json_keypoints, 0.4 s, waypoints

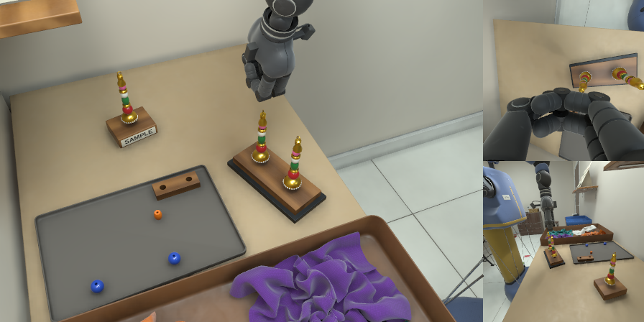R 677 -389 217, 11 -28 -95, -32 90 -30, 0, tips 0 4 159, 15 -24 120, -15 -24 120. Base. Camera 807 324 820, -9 -66 -75, -99 13 1
{"arm": {"points": [664.1, -355.0, 331.6, 680.6, -397.8, 220.2, 674.1, -379.8, 214.2], "thumb": [0.0, 4.5, 159.4], "index": [15.2, -24.3, 120.1], "middle": [-15.2, -24.3, 120.1]}, "base": [0.0, 0.0, 0.000]}

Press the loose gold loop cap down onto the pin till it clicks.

{"arm": {"points": [667.5, -357.1, 330.8, 681.5, -393.9, 216.4, 671.1, -365.0, 210.1], "thumb": [0.0, -21.3, 159.2], "index": [15.2, 13.4, 157.2], "middle": [-15.2, 13.5, 157.2]}}
